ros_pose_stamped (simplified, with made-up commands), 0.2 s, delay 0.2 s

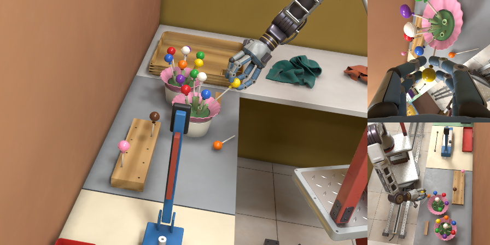R 727 226 235, -19 67 -72, 11 -71 -69, 3, tips 18 -11 143, 18 8 143, -18 22 147, -18 -21 147. Base. Camera -430 751 896, 79 -26 -56, -23 -97 11
pose: {position: {x: 0.7272, y: 0.2256, z: 0.2353}, orientation: {x: -0.923, y: -0.089, z: 0.068, w: 0.367}}
gripper: {position: 0.0030}
thumb: {thumb_x: 0.0185, thumb_y: -0.0112, thumb_z: 0.1434}
index: {index_x: 0.0184, index_y: 0.0078, index_z: 0.1426}
middle: {middle_x: -0.0184, middle_y: 0.0221, middle_z: 0.1465}
ring: {ring_x: -0.0184, ring_y: -0.0211, ring_z: 0.1468}
base: {forward: 0.0000, left: 0.0000, turn_left: 0.000}

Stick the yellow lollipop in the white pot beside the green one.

pose: {position: {x: 0.7947, y: 0.2336, z: 0.2476}, orientation: {x: -0.926, y: 0.024, z: 0.184, w: 0.329}}
gripper: {position: 0.0025}
thumb: {thumb_x: 0.0185, thumb_y: -0.0113, thumb_z: 0.1429}
index: {index_x: 0.0184, index_y: 0.0070, index_z: 0.1420}
middle: {middle_x: -0.0184, middle_y: 0.0068, middle_z: 0.1417}
ring: {ring_x: -0.0184, ring_y: -0.0061, ring_z: 0.1420}
base: {forward: 0.0002, left: -0.0001, turn_left: 0.000}
